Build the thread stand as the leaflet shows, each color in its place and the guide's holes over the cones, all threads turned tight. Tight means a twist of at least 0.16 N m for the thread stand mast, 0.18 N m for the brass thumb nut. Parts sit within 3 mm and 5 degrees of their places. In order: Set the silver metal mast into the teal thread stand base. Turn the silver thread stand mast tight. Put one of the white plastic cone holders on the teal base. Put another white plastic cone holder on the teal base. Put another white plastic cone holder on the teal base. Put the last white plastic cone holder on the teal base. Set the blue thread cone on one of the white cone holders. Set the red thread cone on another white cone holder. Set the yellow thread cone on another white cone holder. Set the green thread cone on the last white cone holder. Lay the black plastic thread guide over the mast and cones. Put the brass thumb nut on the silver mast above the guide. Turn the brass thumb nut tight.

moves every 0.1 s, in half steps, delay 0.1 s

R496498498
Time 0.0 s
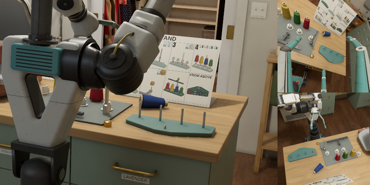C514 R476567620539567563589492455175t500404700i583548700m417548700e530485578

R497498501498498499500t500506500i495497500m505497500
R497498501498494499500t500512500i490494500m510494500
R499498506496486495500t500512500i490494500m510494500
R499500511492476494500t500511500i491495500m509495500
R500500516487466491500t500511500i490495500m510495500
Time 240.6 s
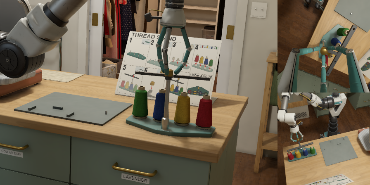C514 R528576616499600500536500593032t500478699i519511700m480510700e482489539

R496498498501406498500
R498498499501378498500
R496498498501360498500t500499501
R498498499500352500500
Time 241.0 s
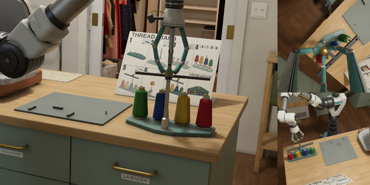C514 R528576616500600500498500600032t500478699i519511700m480511700e485493537

R498498499500348500500e550568483
R498498499498348499500
R496498500500348500500
R496498498500348500500
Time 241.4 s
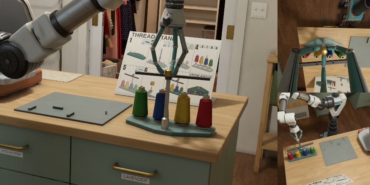C514 R528576616500600500427499568033t500477700i519511700m480511700e492502533

R496496498500348500500
R496498498501348498500
R496498500501346498500
R496498500501346498500
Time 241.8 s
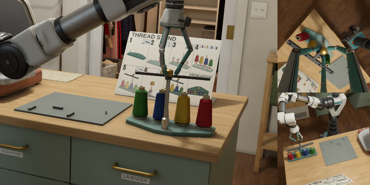C514 R528576616499600500400499494033t500477700i519511700m480511700e497510532

R496496498500346500500
R498496499500348500500
R496496498500348500500
R496498498501348498500
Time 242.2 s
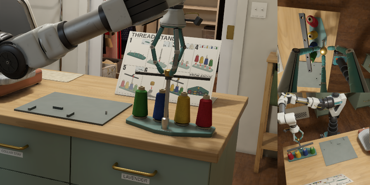C514 R528576616499600500437500423033t500477700i519511700m480511700e501517532

R496498498501348498500
R496498498501346498500
R496496498500346500500e511518506
R496496498498346499500
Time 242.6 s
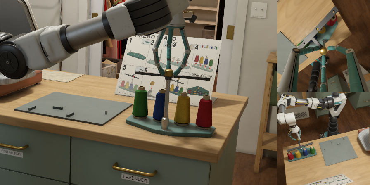C514 R528576616500600500512500401033t500477700i519511700m480511700e504522532

R498496499500348500500
R496498500500348500500e502502501
R498498499500348500500
R496496498500346500500
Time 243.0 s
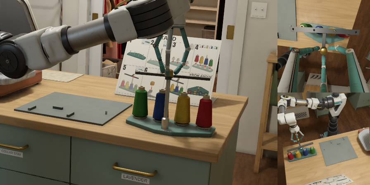C514 R528576616500600500581500441033t500477700i519511700m480511700e505524532

R496496498500346500500e498498499
R496498498500350500500t500504500i497498500m504499500
R496498498500366500500t500506500i495497500m506498500
R496496500500388500500t500506500m505497500
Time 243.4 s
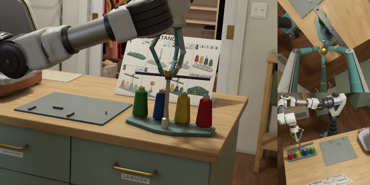C514 R528576616500600500598500519031t500478700i519511700m481511700e504523532

R496496498500424500500t500506500i500499500m505497500
R498496499t500504498i495497498m506497498
Rt500508497i489493496m512495496
R497496501500500500500t500508496i488493495m512495495
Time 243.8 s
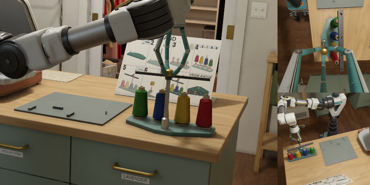C514 R528576616500600500578500563024t500483700i517510700m484508701e505525533

R496496500500526500500t500508497i489493496m511496496
R496496500501556498500m511497496
R496494500501592498500
R496494500501620498500
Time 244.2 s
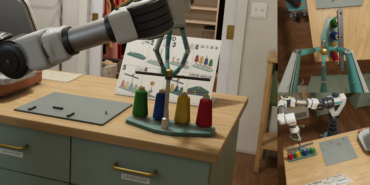C514 R528577616500600500583501556022t500483699i517509700m485508700e505524533

R497494501500640500500i487495496m511495496
R498496499500648500500m511494496
R498496499500652500500t500510497i486495495m513493495e483466498
R498496499501652498500i485495495
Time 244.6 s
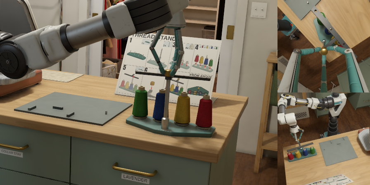C514 R528577616500600499600500492022t500483699i517508700m486509700e503520532

R498494499501652498500t500511497i484494495m514492494
R498494499501652498500
R499496497501652498500
R497494496500652500500i484495495m515492494
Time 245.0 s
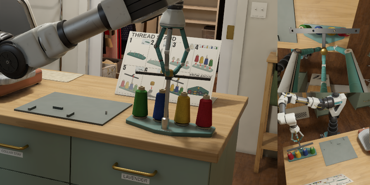C514 R528577617500600500563500422022t500483699i516508699m485509700e500514532

R497496496500652500500
R497496496500652500500
R497494496500652500500e467446512
R496494495500652500500
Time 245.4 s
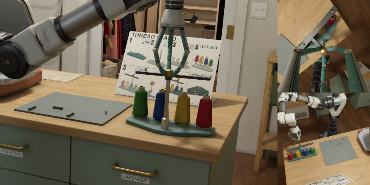C514 R528577617500600500487500401022t500483699i516508699m485509700e496507532

R496494495500654500500
R496496495500654500500
R495496497500654500500e472460519
R495496497500652500500e483476516
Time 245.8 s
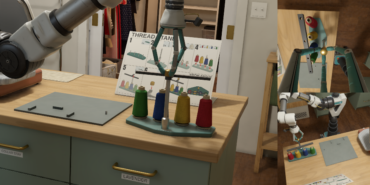C514 R528577617500600500419500441022t500483699i516508699m485509700e489498535

R495496497500652500500i484496495e494492511
R495496497500652500500e501498507
R495494497500652500500e503500506
R495494497500652500500e504502505
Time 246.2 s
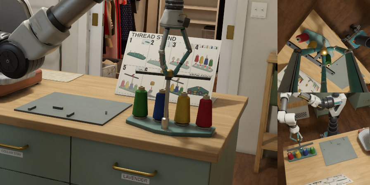C514 R528577616500600500402500518022t500484699i515509699m485509700e486494536

R494494499500652500500e508508502
R496496500500652500500e511510501
R496496500500652500500e504504505
R496496500500650500500
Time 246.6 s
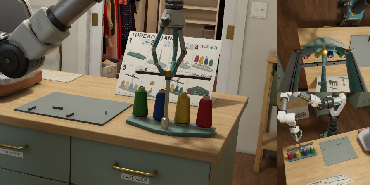C514 R528577616500600500445500584022t500484699i515509699m485509700e486494536

R496494500500636500500
R496494500500612500500t500507498i488497496m512493496
R496494498502576501500t500502499i496499499m504498499
R498494499t500499500i501500500m499500500
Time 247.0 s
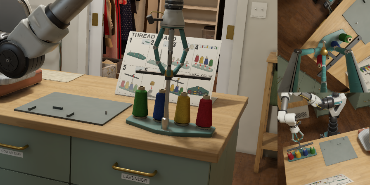C514 R528577616500600499516501599022t500484699i515509699m485509700e483490539

R498494499t500499500i501501500m499501500
Rt500499500i501502500m499501500
Rt500498500i501502500m498501500
R496496498t500497500i502501500
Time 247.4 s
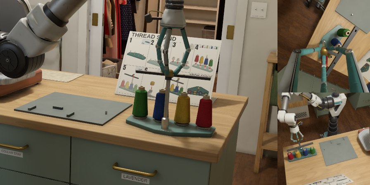C514 R528576616499600500534500594027t500481699i517510700m483511700e481488540

hold
Rm499501500
R496498498498496499500t500499500m499500499
R496498498499474497500
R496498498501444498500
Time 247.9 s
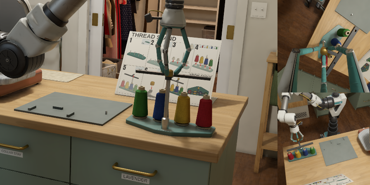C514 R528576616499600500534500594032t500478699i519511700m481512700e481488540

R496496498500408500500
R497498496500380500500
R498498499500362500500
R498498499500354500500e553566476
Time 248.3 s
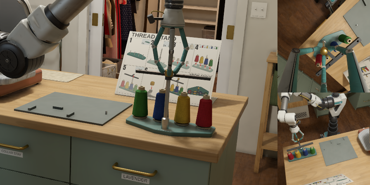C514 R528576616500600500495500600032t500478699i519511700m480511699e485492537

R498496499500350500500
R498496499500350500500
R496498498500350500500
R496498500500350500500
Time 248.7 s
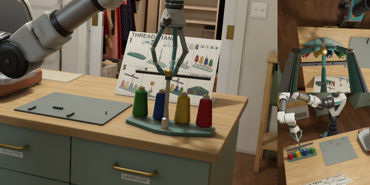C514 R528576616500600500426500567032t500478699i519511700m480511699e492502534

R496496500501350498500
R496496500501350498500
R496496498501350498500
R496498498498350499500
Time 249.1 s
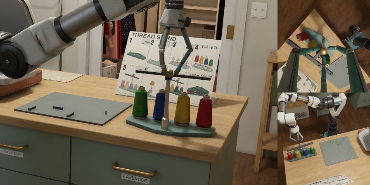C514 R528576617500600500400500493032t500478699i519511700m480511699e497510532

R496498498500350500500
R496498498500350500500
R496498498500348500500
R498498499501348498500
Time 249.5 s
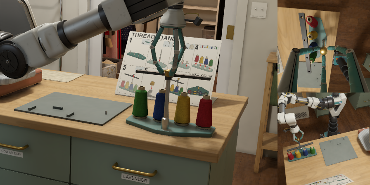C514 R528576616499600500435500424032t500478699i519511700m480511699e501516532

R498496499501348498500
R496496500500350500500
R496496498500350500500
R496498498500350500500e507516504
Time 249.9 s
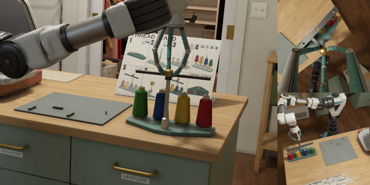C514 R528576616500600500511500401032t500478699i519511700m480511699e504522532

R496498498500350500500
R496496498500350500500e504510502
R496496498500350500500e500502500
R498496499500348500500
